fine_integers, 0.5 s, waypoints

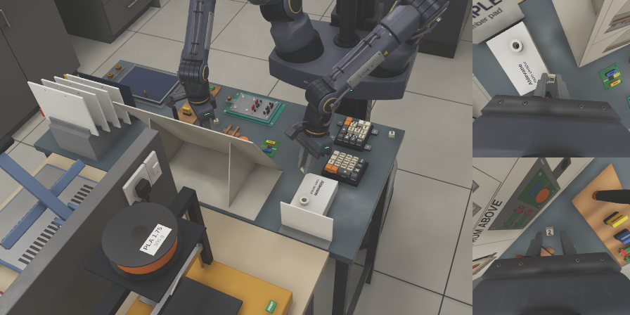R 485 -306 36, 0 0 -100, -68 -74 0, 36. L 571 50 77, 21 -14 -97, -57 -82 0, 17. Camera 1436 345 1106, -59 -35 -73, -40 91 -11
48534,-30557,3645,29254,-11384,6,3578,57123,4959,7734,29103,-9022,3682,1660

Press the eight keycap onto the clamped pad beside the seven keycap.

48559,-30536,3642,29250,-11378,19,3578,47668,8543,7572,31103,5662,3833,1060
